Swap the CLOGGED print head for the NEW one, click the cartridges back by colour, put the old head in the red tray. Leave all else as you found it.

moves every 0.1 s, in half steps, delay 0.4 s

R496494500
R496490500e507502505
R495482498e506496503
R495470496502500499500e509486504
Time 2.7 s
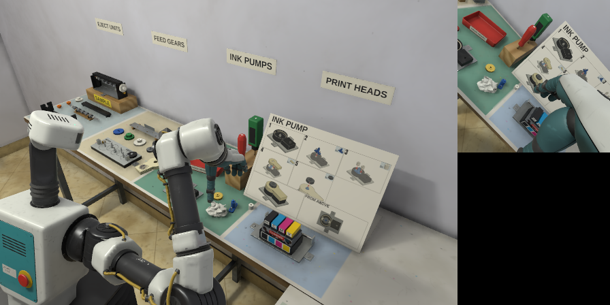C533 R489639423500600500541500591096t515488623i521606624m504606625r487607622l472604602e477650347

R495458496e514476506
R495448498e509460500
R496440500e492434484
R494436501e474418473
R496438500e482426480
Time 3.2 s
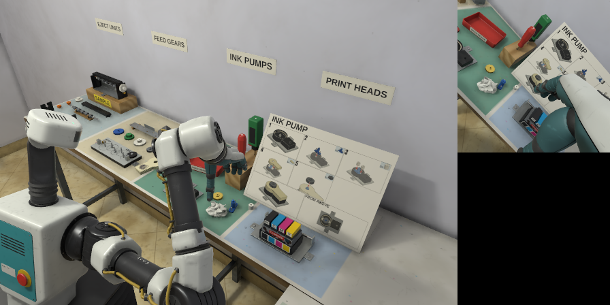C533 R489636422500600501541499591096t515488623i521606624m504606625r487607622l472604602e476647347

R496440502e493436488
R499446503502500499500e507452496
R499450503e511460499
R496452502e505456497
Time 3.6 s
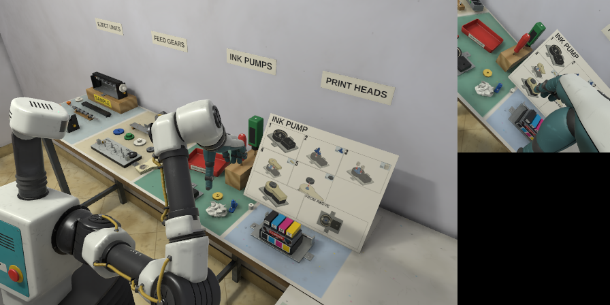C533 R489625421500600501541499591096t515488623i521606624m504606625r487607622l472604602e472631342

R496452502e502452495
R495452503e502454495
R497450504e499448494
R497452504e500450496
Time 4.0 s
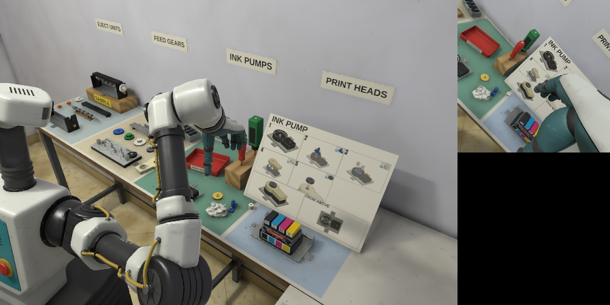C533 R489615421500600501541499591096t515488623i521606624m504606625r487607622l472604602e471620340

R497454504e503454496
R497456504e506460499
R497454504e497450495
R497454504e497450495
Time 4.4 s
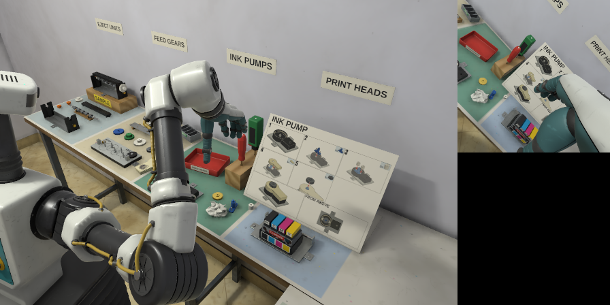C533 R489606421500600501541499591096t515488623i521606624m504606625r487607622l472604602e469608337

R497456504e503456496
R497456504e504458498
R498456505498500501500e504456498
R498454505e502452499
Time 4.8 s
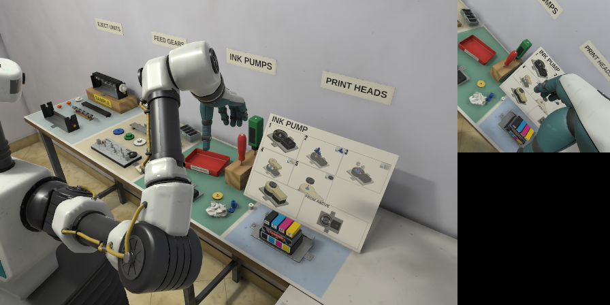C533 R489598422500600501541499591096t515488623i521606624m504606625r487607622l472604602e468597336

R498450505e504450498
R498450505e506454499
R498456505e515468503
R498466505e527490508
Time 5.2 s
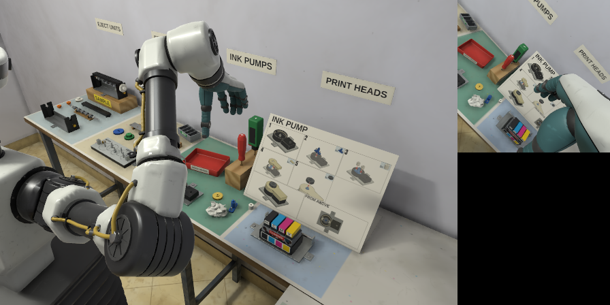C533 R489591422500600501541499591096t515488623i521606624m504606625r487607622l472604602e466587334

R498476505e523498508
Re512500505
R500494504
hold
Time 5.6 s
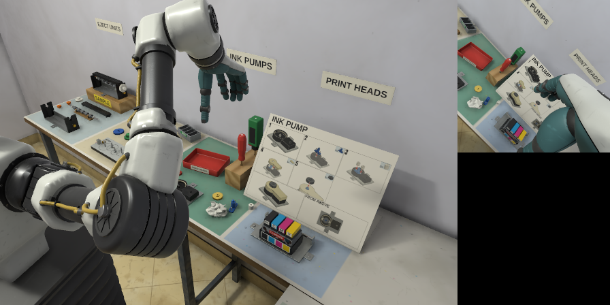C533 R489582422500600500541500591096t515488623i521606624m504606625r487607622l472604602e468579334

hold
hold
hold
Ri499500500m500495500r500499500
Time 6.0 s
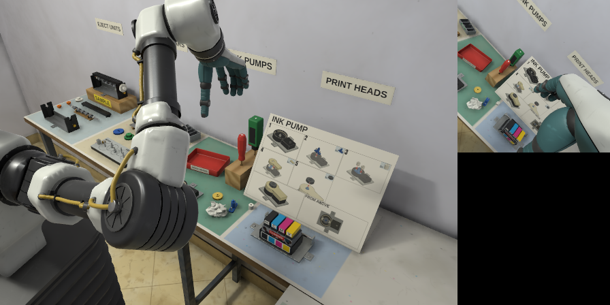C533 R489581422500600500541500591096t515488623i521606624m504606625r487607622l472604602e469578335

R497494504i497500500m500471496r500482501l500495503
Ri495500500m501446477r501452490l503467506
Ri495500500m502447460r502437461l507440489
R497494504m502468455r502455449l507442460
Rr502481459l502469454
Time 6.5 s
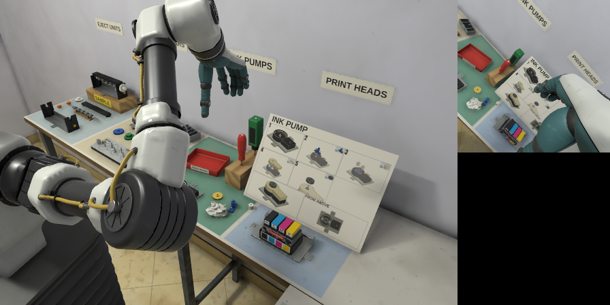C533 R489581422500600500541500591096t515488623i520606624m504597625r487602622l472604603e469578335

Rm500499489r501497482l500494469
Rm500499496r500500496l501501489
Rr500501495l501501496
Rr500501496l501500498 B499499499
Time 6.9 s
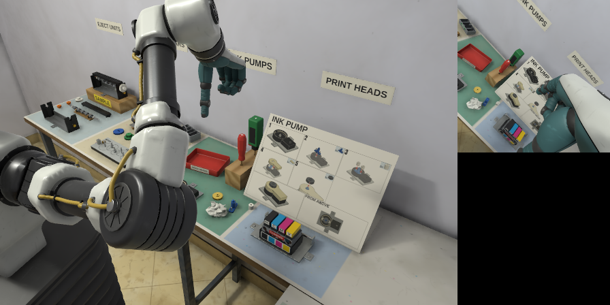C533 R489581422500600500541500591072t515488623i515605624m506544578r490540574l478537572e468578335

Rr500500498 B495495494
Rr500500499 B489489485
R500494496500500500500 B483483477
B478478472
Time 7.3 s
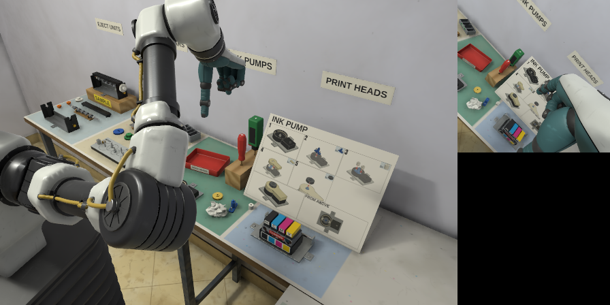C533 R489581422500600500541500591072t515488623i515605624m506544574r490540568l479539560e468578335

B476475469
B475475467
B476477469
B480480474
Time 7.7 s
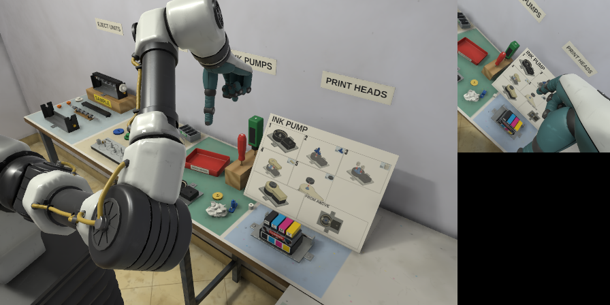C533 R494580406500600500547500588072t515488623i515605624m506543574r490540566l479539560e468578319

B485485480
B491491488
hold
R499494512
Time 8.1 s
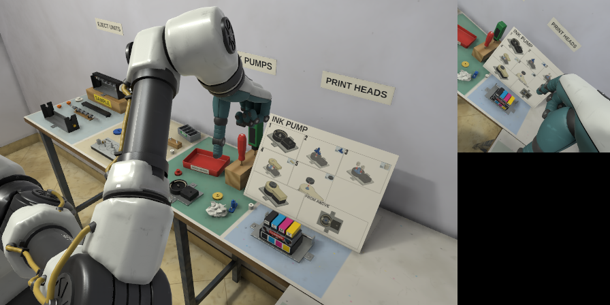C533 R499581379500600501554500584072t515488623i515605624m506543574r490540566l479539560e464576297

hold
hold
hold
hold
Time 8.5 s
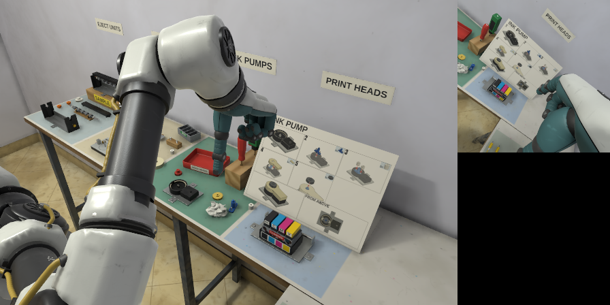C533 R499581374500600500556500583072t515488623i515605624m506543574r490540566l479539560e463576292

hold
hold
hold
hold
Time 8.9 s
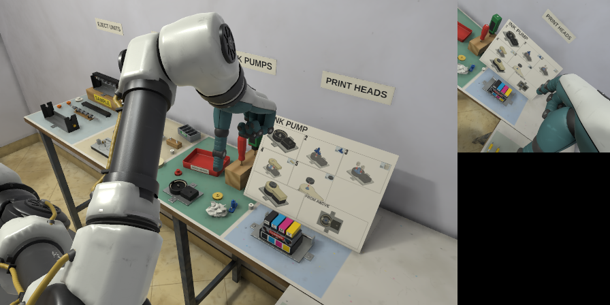C533 R500581374500600500556500583072t515488623i515605624m506543574r490540566l479539560e464577292

hold
R500496504
R503498505
R507504510
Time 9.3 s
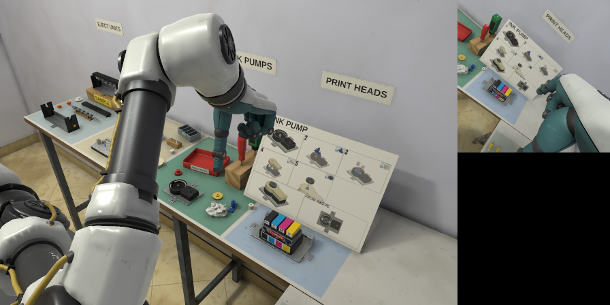C533 R499581375500600500556500583072t515488623i515605624m506543574r490540566l479539560e463577292

R513510516497498499500
R519518519496498497500
R524524524496498497500
R529530530498496496500
R534536534495496496500
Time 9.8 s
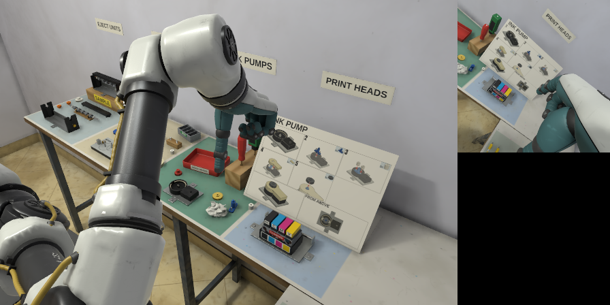C533 R501582375500600500556500583072t515488623i515605624m506543574r490540566l479539560e466579293

R534542538495496496500
R534548543495496496500
R533554548e557578551
R532558551498498496500e553584558
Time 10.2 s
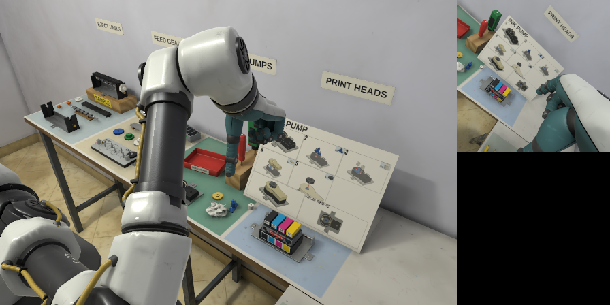C533 R506587379502600498554500584072t515488623i515605624m506543574r490540566l479539560e474586298

R529562555498498496500e547592559
R527566556500500496500e537586562
R521568557500500496500e529590562
R515572558501502497500e522592563
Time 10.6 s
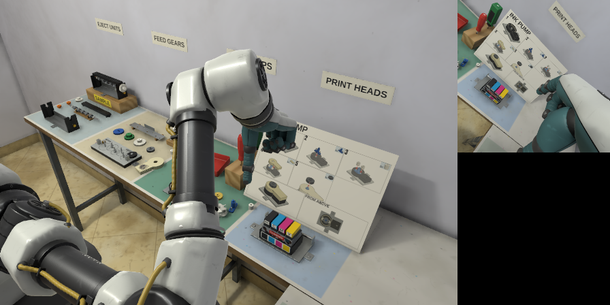C533 R513598387504600496552501585072t515488623i515605624m506543574r490540566l479539560e483599307

R510570556
R504572554502504499500
R498570551502504499500
R493568547503506501500
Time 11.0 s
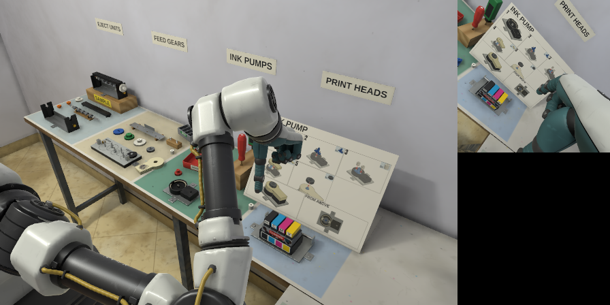C533 R518610396506600496552500585072t515488623i515605624m506543574r490540566l479539560e488612316

R489564542504506503500
R486560537504508503500
R482556534502508504500
R480550531502508504500
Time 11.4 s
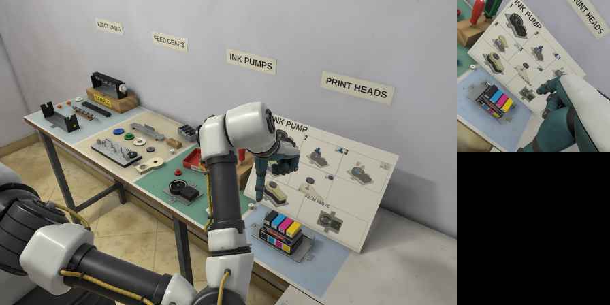C533 R519627408506600497554499584072t515488623i515605624m506543574r490540566l479539560e489635333

R480546526502508504500
R481538519501506502500
R482530517501506502500
R484524513501504502500
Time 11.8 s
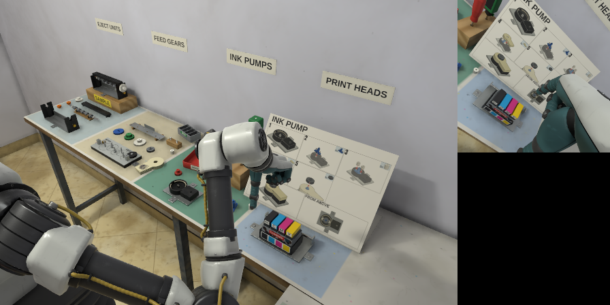C533 R516639415503600499559499581072t515488623i515605624m506543574r490540566l479539560e483650343

R487516509501504502500
R491508505
R493502504
hold
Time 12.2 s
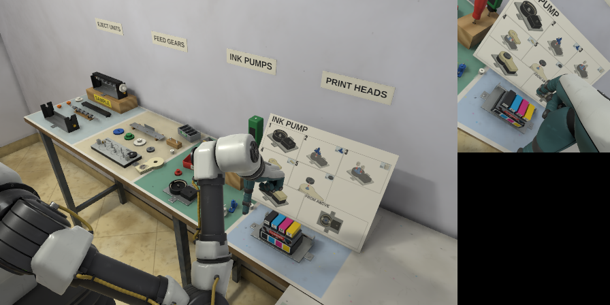C533 R513647418501600500562499578072t515488623i515605624m506543574r490540566l479539560e478658349

hold
hold
hold
hold
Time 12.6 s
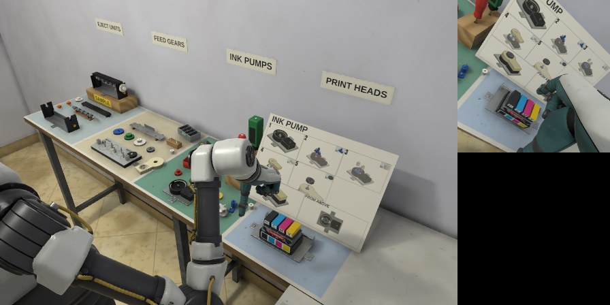C533 R512649419500600500563500578072t515488623i515605624m506543574r490540566l479539560e477660350

R494494501
hold
hold
hold
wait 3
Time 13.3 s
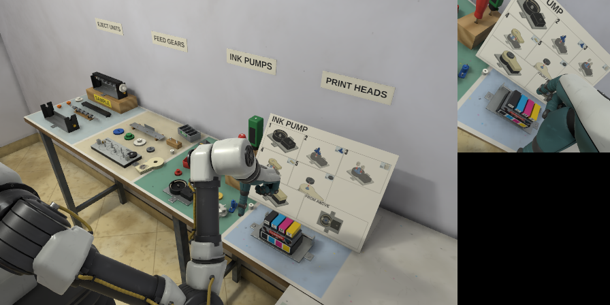C533 R511649419500600500563500578072t515488623i515605624m506543574r490540566l479539560e477660350

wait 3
R503504510t500506502i500488502
R513514520t500512502i500483502
R527528538t500511501i500484501
R536538551500500500500t500511500i500496500
R543550559t500509500i500496500
R544556561500502500500t500503500i500494500
R538562550t500516500i501478498m500500498r500500498l500501498
